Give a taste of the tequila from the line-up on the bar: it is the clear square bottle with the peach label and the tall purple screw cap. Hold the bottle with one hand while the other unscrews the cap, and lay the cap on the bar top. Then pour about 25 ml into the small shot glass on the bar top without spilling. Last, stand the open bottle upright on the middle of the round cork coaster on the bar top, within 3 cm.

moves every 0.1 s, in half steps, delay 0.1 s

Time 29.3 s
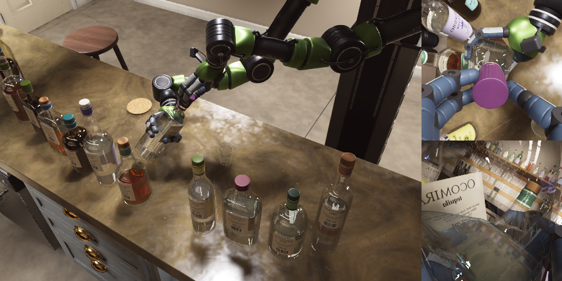C544 R452702460480485403423442525024t500480641i512521642m488522643e534694541 L476676472440580493541538583024t500521644i512479645m488480645e586647477

L508496502580398507500
L508496502580400507500
L508496502579400509500
L505496503579398509500
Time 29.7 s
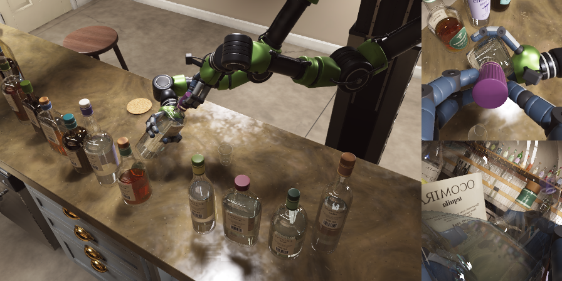C544 R452702460480485403423441525024t500480641i512521642m488522643e534694541 L476676472441580494479492598024t500521644i512479645m488480645e593662476

L507496504579398509500
L507496504576400510500
L507496504571406510500
L506494501565414509500
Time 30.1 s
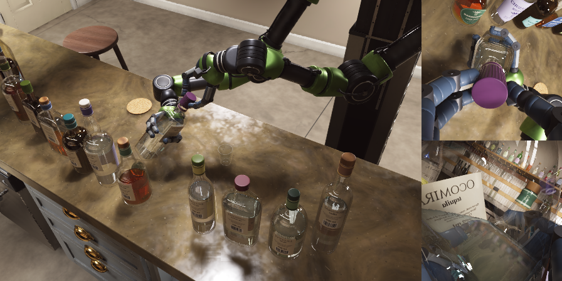C544 R452703460480485403423441525024t500480641i512520642m488522643e534694541 L476676472441580494430452553024t500521643i512478646m488480645e601673480

L510490503550434508500
L513486502533454506500
L513486502519474503500
hold
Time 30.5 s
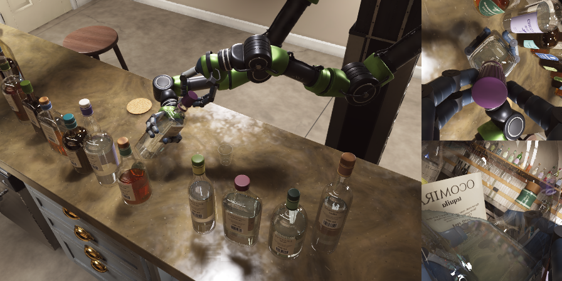C544 R452702460480485403424440525024t500480641i512520642m488522643e534694541 L477674472440580495421441515024t500521643i512478646m488480645e603677483

hold
hold
hold
L514486503
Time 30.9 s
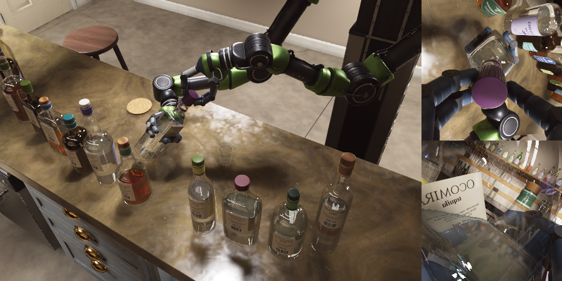C544 R452702459480484403424440525024t500480641i512520642m488522643e534694541 L478674472440580495420441513024t500521643i512478646m488480645e603677483

L526472502
L548452498499500497500
L568446490501500494500
R505492503504500502500 L581470465503498486500
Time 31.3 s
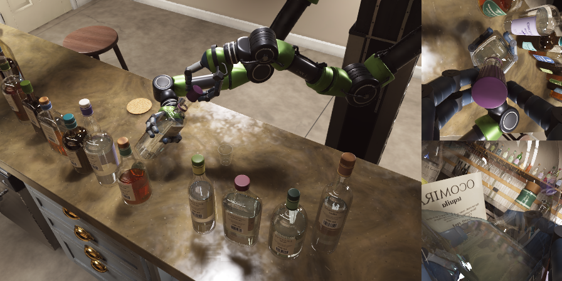C544 R452702460480484403424440525024t500480641i512520642m488522643e534694541 L484668471441581495419442513024t500521643i512478646m488480645e605678483

R506492505507502504500 L583510444505498478500
R508490511513504505500 L577550429506498471500
R510490516517506506500 L567576431505498469500
R512490524522506509500 L554592438503498468500
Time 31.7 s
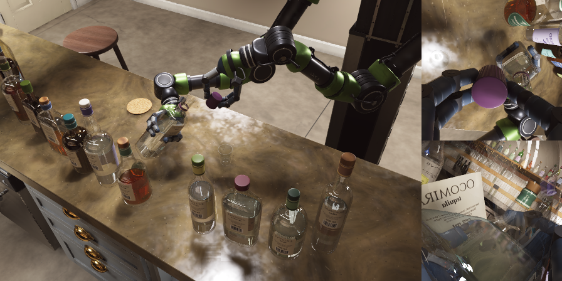C544 R453702461478489403425438523024t500480641i512520642m488522643e536696542 L498674460454589497411455510024t500521643i512478646m488480645e609681477

R517494529527508509500 L544602444503498468500
R519496532529510510500 L539608450503498468500
R524502532530510511500 L535610453503498468500
R526506533530510511500 L535612453503498468500
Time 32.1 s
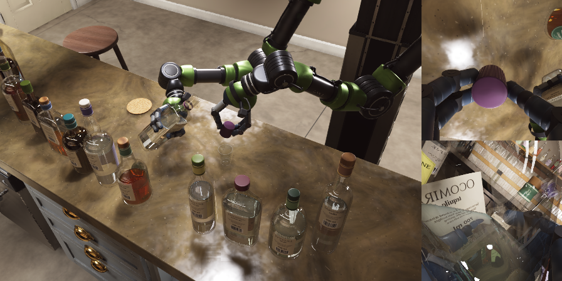C544 R455703467473504404430430517024t500480641i512520642m488522643e542699544 L505694450473596498404474508024t500521643i512478646m488480645e612683473

R527512534530510511500 L537610454502498470500
R527518534530510511500 L542606454501498471500
R530522533530510511500 L543602455503498472500
R531524532529508510500 L540596462502498479500i500526489m500523491
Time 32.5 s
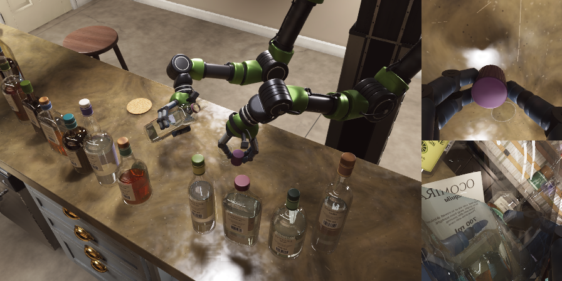C544 R460707473467518408436424508024t500480641i512520642m488522643e550702546 L512714442492600500401492507024t500521643i512478646m488480645e613683470

R530524529527508509500 L532588472501498485500
R527522525523508507500 L521576486498500490500
R523518521519506507500 L513564493
R519512516515504506500 L507546499
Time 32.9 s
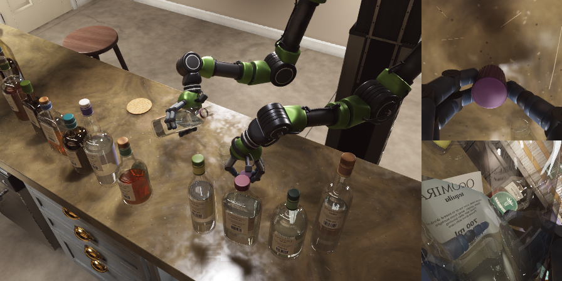C544 R464713477461529412439421501024t500480641i512520642m488521643e557704548 L516729438500600500400500507024t500521643i512478646m488480645e614683469

R512506511512502504500 L504530500
L504514500
hold
hold
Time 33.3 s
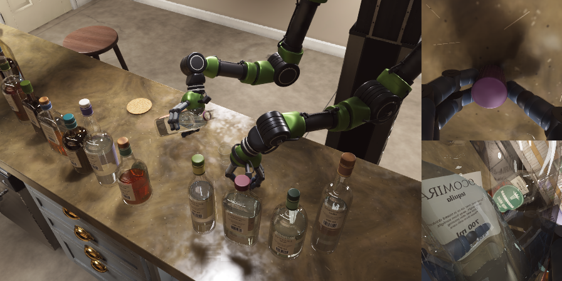C544 R465714479460532414440420498024t500480641i512520642m488521643e558705548 L516734438500600500400500507024t500521643i512478646m488480645e614684469

hold
hold
hold
hold
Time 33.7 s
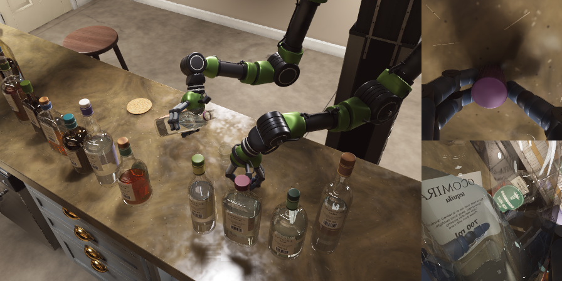C544 R465714479460532414440420498024t500480641i512520642m488521643e558705548 L516734438500600499400500507024t500521643i512478646m488480645e614684469

L501496503
hold
hold
hold
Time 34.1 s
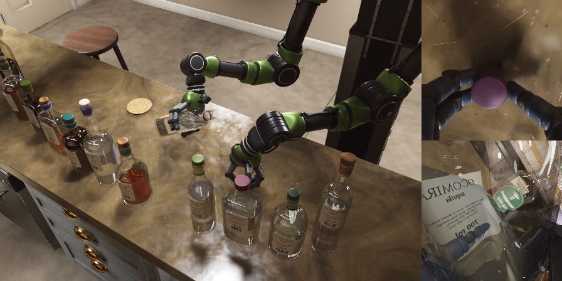C544 R465714479460531414440420499024t500480641i512520642m488521643e558705548 L516734438500600499400500507024t500521643i512478646m488480645e614684469

L504498500
Ri500483495m500481494 L504502500
L504504500
L504506500
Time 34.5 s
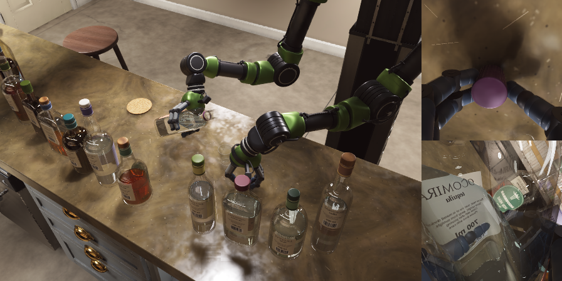C544 R465714479460531414440420499024t500480641i512520642m488521642e558705548 L516734438500600499400500507024t500521643i512478646m488480645e614684469

L504508500
R504494502501500503500 L504496500
L504496500
hold
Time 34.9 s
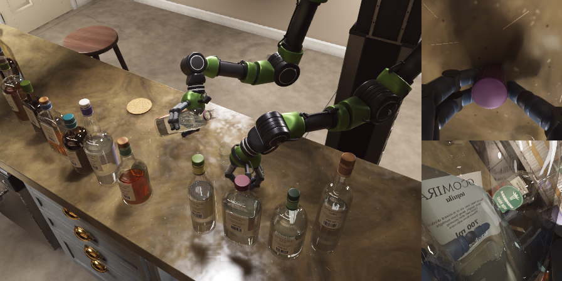C544 R465714479460530414441420499024t500480641i512520642m488521642e558705548 L516734438500600499400500507024t500521643i512478645m488480645e614683469

R504494500504500500500
hold
hold
R503496504504500505500 L505498503t500481493i500518494m500515495
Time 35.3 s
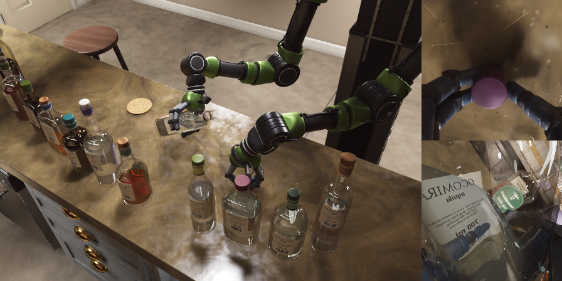C544 R465714479460531414440420499024t500480641i512520642m488521642e558705548 L516734438500600499400500507024t500521643i512478645m488480645e614683469

R500502504507500508500 Lt500495499i500504499m500504499
R500506504510500512500 L504496502t500501500i500499500m500499500
R503510504513500514500 L504494502t500502500i500498500m500498500
R503512504515500514500 L504488500t500503500i500497500m500497500
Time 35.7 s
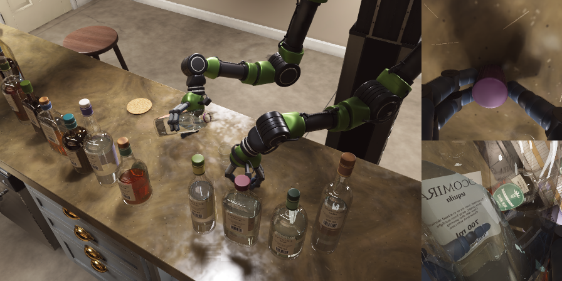C544 R464716479458532415445417496024t500480641i512520642m488521642e560705548 L516734438500600499400500507029t500524644i512476646m488478646e614684469

R503514504514500516500 L504480500t500505500i500495500m500493500
R503514504514500516500 L504466500t500515500i500485500m500483500
R505514503514500516500 L504452502t500517501i500483500m500481500
R506512501513500514500 L504438502t500514501m500486500
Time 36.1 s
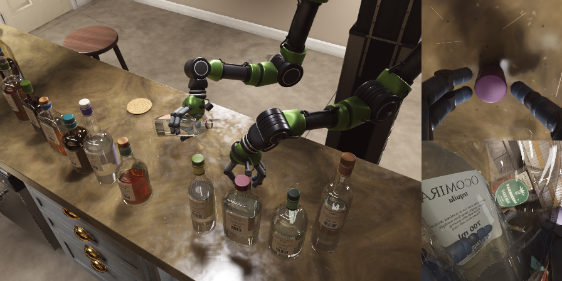C544 R464720479455534417453412489024t500480641i512520642m488521642e562706548 L516729438500600499400500507055t500536645i512464646m488465646e614683469

R506512501512500513500 L504430500
R504510502512502513500 L504432500i500497500
R504508502511502510500 L504442500
R504502502507500508500 L504458502
